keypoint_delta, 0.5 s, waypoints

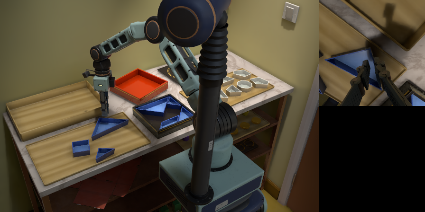R -236 936 1290, -1 100 -9, 10 9 99, 13. Base. Camera 1830, 0 58 82, 100 -1 0

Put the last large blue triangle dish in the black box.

R502541500499499500499500500 B500500500
